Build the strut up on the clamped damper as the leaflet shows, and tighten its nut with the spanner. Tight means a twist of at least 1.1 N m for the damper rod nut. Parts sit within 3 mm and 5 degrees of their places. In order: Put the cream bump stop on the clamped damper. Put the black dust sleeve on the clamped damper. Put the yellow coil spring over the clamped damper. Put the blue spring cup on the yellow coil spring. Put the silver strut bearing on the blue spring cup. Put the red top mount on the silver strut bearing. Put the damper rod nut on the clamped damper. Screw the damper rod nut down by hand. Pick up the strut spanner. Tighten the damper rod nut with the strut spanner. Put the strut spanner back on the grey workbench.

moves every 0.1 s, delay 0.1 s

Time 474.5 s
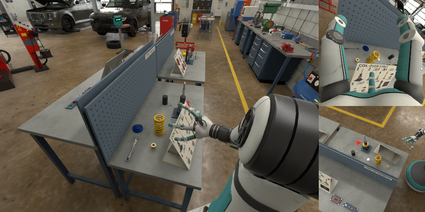C537 R527621378425523562566537566158t500410647i585472647m553573647r447573647l415472647e539534277 E483537

hold
R496503501499498497500t500504500i496501500m498497500r502497500l504501500
R490509503497495493500t500507500i493502500m496494500r504494500l507502500
R482515506496492488500t500510500i491503500m494492500r506492500l509503500
R475520507495489484500t500510500i491503500m494492500r506492500l509503500
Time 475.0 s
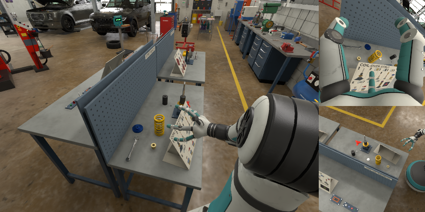C537 R524625379424530557565534568152t500416647i580474647m550568647r451568647l420474647e539534278 E483537

R472523508495487481500t500508500i490503500m494492500r506492500l510503500
R471524509497487480500t500506500i490503500m494492500r506492500l510503500
R471524509498487480500t500505500i490504500m494491500r506491500l510504500
R472524508499487480500t500506500i490504500m494491500r506491500l510504500
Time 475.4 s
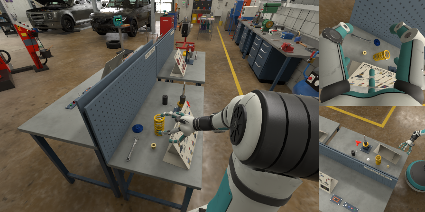C537 R510637383428558538557518580126t500427647i566478647m541557647r459557647l434478647e538535283 E483537

R472524508501488480500t500507500i490504500m494491500r506491500l510504500
R472524509503488481500t500507500i489503500m493491500r507491500l511503500
R472525509504488482500t500508500i489503500m493491500r507491500l511503500
R473526508504488482500t500508500i489503500m493491500r507491500l511503500
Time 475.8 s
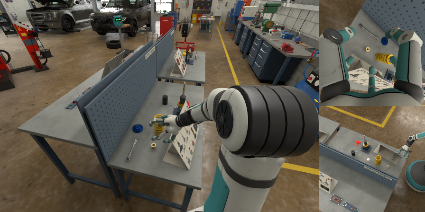C537 R499648386440575529546503589105t500435647i555482647m534547647r466547647l445482647e536536289 E483537

R475527508505489482500t500509500i489504500m493491500r507491500l511504500
R476528509507489483500t500508500i489504500m493491500r507491500l511504500
R477529509507490485500t500509500i489504500m493490500r507490500l511504500
R479530509507490486500t500510500i489504500m493490500r507490500l511504500
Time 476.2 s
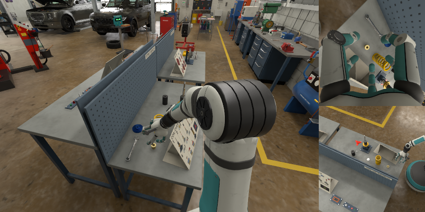C537 R487663391459587527525483595077t500447647i541487647m525535647r475535647l459487647e529540300 E483537

R483532510508490486500t500511500i494502500m497495500r503495500l506502500
R486533510509491487500t500511499i495501499m497496499r503496499l505501499
R489534511509492488500t500511499
R493535512509492489500t500506500
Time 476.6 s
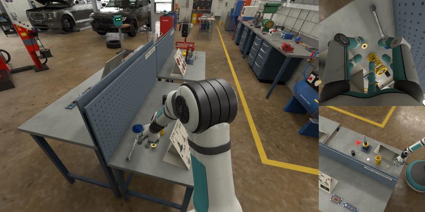C537 R481676396471590532509469595059t500459647i534489647m521529647r479529647l466489647e523544308 E483537

R498535513509493490500t500505500m499499500r501499500
R502535513509494491500t500501499i497501499m498498499r502498499l503501499
R507535514509495492500t500505498i491503497m494492497r506492497l509503497
R510534515509495493500t500501500i500501500m500499500r500499500l500501500
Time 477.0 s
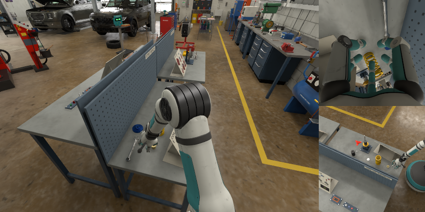C537 R480692402481589541493457590052t500465646i532489646m519527646r481527646l468489646e515552319 E483537

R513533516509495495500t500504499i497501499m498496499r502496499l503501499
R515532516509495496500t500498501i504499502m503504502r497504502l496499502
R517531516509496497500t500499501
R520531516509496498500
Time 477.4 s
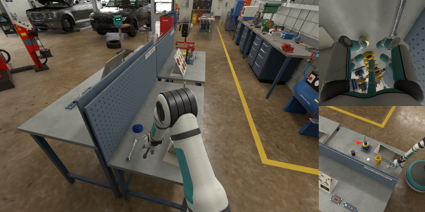C537 R486709411484584552481445582050t500466646i531490646m519526646r481526646l469490646e512566333 E483537

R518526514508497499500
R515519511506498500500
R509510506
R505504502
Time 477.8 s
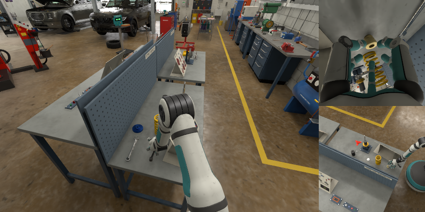C537 R491718416482579559478439576052t500466647i532490647m520527647r480527647l468490647e514574340 E483537

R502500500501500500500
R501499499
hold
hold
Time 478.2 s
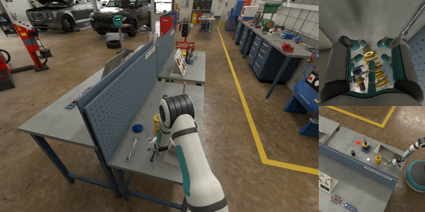C537 R492718416482579559478438575052t500466647i532490647m520527647r480527647l468490647e514575341 E483537

hold
hold
R503499504500503500500
R505499509500506500500
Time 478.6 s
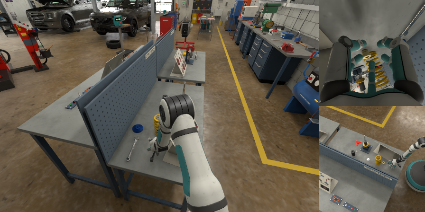C537 R492718416483579559478438575052t500466647i532490647m520527647r480527647l468490647e514575341 E483537

R506500514500508500500
R507500517500510500500
R508500518500511500500
R509500519501511500500
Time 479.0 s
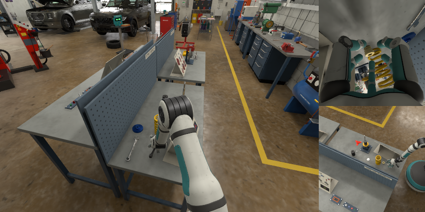C537 R495719423491579561489438578052t500466647i532490647m520527647r480527647l468490647e513577342 E483537

R509501518501511500500
R508502517501510500500
R506505516501507500500
R504508515501505500500
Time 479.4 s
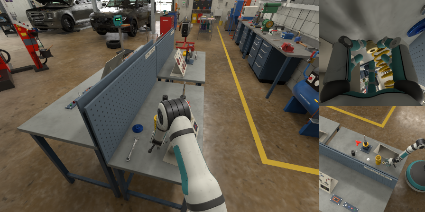C537 R498720431500578563500437578052t500466647i532490647m520527647r480527647l468490647e513581344 E483537

R503511513
R502512511
R501512510
R501509508
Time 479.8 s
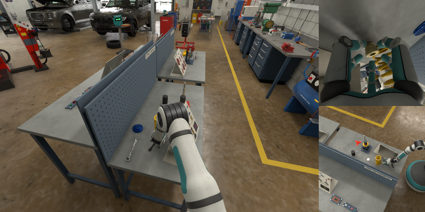C537 R499725437502578563503437578052t500466647i532490647m520527647r480527647l468490647e512587347 E483537

R501505504
hold
hold
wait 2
R503499502t500498501
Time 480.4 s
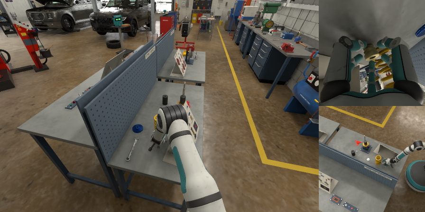C537 R499727439502578563503437578051t500467646i532490647m520527647r480527647l468490647e512591349 E483537

R505499504
Rt500498501
hold
R501499500t500497501
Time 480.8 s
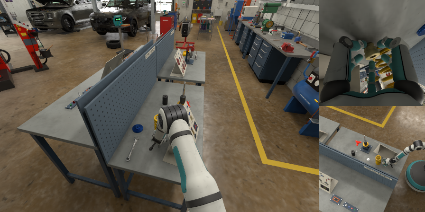C537 R500727440502578563503437578051t500467646i532490647m520527647r480527647l468490647e513591349 E483537

hold
Rt500500501i498500500m499499500r501499500l502500500
Rt500505500i495501500m497496500r503496500l505501500
Rt500508500i492503500m495493500r505493500l508503500
Rt500511500i490503500m494491500r506491500l510503500
Rt500511500i489504500m493490500r507490500l511504500
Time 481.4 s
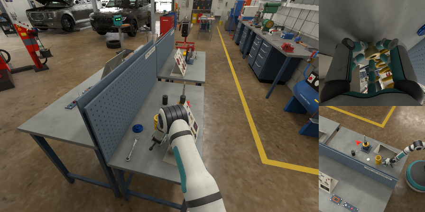C537 R500727440502578563503437578040t500473647i526491647m517523647r483523647l474491647e513591349 E483537

Rt500502498i496501497m497496497r503496497l504501497
Rt500504496i493502495m495493494r505492494l508503494
Ri494502495m496494495r504494495l507502495
Rt500504498i495502497m497495497r501496498l506502497
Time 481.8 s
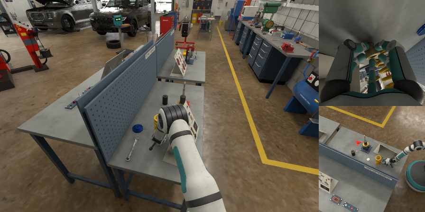C537 R500727440502577563503437577032t500476646i523492646m514520645r487520645l477492646e513591349 E483537

Rm499496499
hold
Ri494501498
Ri494501497m499496498
R501498499r500496499
R500492498500499500500
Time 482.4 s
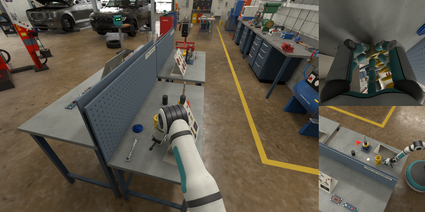C537 R500727440502577563503437577032t500476646i524493646m514520646r487520645l477492646e513591349 E483537

R498484498500497500500
R495479496501494500500i494501497m499495498r501496498l506502497
R492478493501491500500t500504498i493501497m499494498r502495498l507502497
R490478492501489501500t500505498i491502496m498493497r503494497l508503496
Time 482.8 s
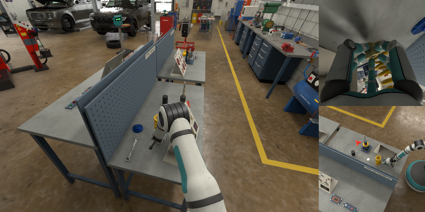C537 R499721439499577564499436577032t500476646i523493645m514520645r486519646l477492646e514586347 E483537

R489478492502489501500t500506497i490502495m497492496r503493496l509503495
R489478492502489500500m496492496r504493496
R488477492502490500500l509503496
R487473491502491501500i490503495
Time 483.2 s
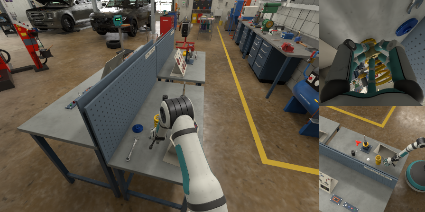C537 R493712436489576564486435574031t500476645i523492645m514519645r486519645l478492645e515578343 E483537

R484467489501492501500
R482460487500494500500t500506497i489503495m496491496r504492496
R481456486500496500500
R482454486500496500500t500508497i487503494m495490495r505491495l511503495
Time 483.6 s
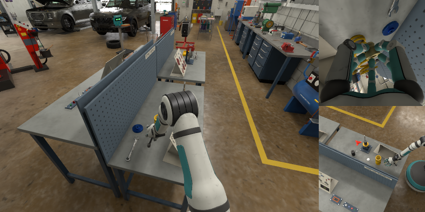C537 R486698431481574564478433571031t500476645i523492645m514519645r486519645l478492645e515567335 E483537

R485453487500496500500t500509496i485504493m494489494r507489494l513504494
R486452488500497500500i484504492m493488493r507489493l514504493
R487451488500497501500t500509495
R489450488500497501500l513504493
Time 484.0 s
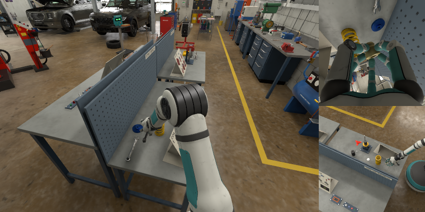C537 R478677426478574563474433570031t500477645i523492645m514519645r486519645l478492645e516554322 E483537

R491450489500498500500
R492450489499498500500
R492450489499498500500
R493449490500498500500
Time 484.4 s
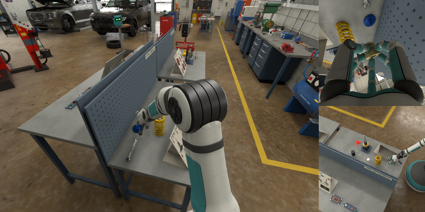C537 R474656421475574562472433569031t500477645i523492645m514519645r486519645l478492645e520544308 E483537

R495449490500498500500
R496449490t500507498i487504494m494490495r506491495l510503495
R497450491500499500500t500505498i489503494m496491496r505492496l509503496
R498452491500498500500t500507497i487504493m495490495r506491495l510504495
